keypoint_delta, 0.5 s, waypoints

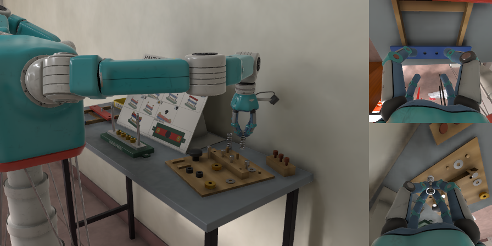R 180 407 1111, 0 100 1, -79 0 -61, 13, tips 0 -13 123, 13 0 123, 0 13 123, -13 0 123. L -478 420 1526, 0 100 0, 99 0 -17, 70, tips 0 42 123, 42 0 123, 0 -42 123, -41 0 123. Base. Camera 506, 0 32 95, 100 1 0

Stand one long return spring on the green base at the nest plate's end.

R425445535487499494511499506t500508496i486500492m500486493r514500493 L500500499504501500495501501t500501500i500500500m500501500r500500500 B500500500
